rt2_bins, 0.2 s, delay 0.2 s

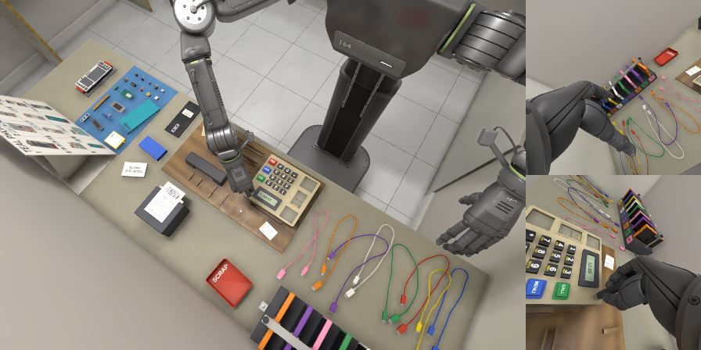R 530 -111 917, 0 -1 -100, 48 87 -1, 8, tips 13 29 104, 20 49 105, 6 49 105, -8 35 48, -18 34 43. L 423 332 1208, 0 0 -100, -100 0 0, 81, tips 13 10 103, 18 -89 104, 3 -90 105, -11 -90 102, -24 -88 86. Base. Camera 711 111 1738, -28 -23 -93, -58 81 -3

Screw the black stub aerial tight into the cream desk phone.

0 128 127 128 128 128 93 255 128 128 128 128 128 128 128 128 128 128 128 128 128 128 128 128 127 128 128 128 128 0 128 128 128 128 128 128 128 128 128 128 128 128 128 128 128 128 128 128
